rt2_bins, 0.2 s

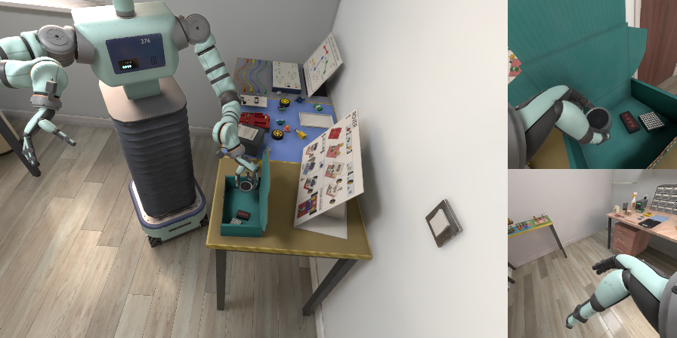R 450 -313 1131, 69 25 -68, 11 -97 -24, 81, tips 13 -10 103, 18 89 104, 3 90 105. L 604 192 897, 37 -28 -89, -60 -80 0, 27, tips 13 -11 104, 12 -65 105, 5 -37 53. Base. Camera 1133 -152 1691, -55 38 -74, 48 87 9

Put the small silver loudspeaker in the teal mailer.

0 128 128 128 128 128 128 0 128 128 128 128 128 128 128 128 128 133 125 111 128 128 128 217 128 128 128 128 128 128 128 128 128 128 128 128
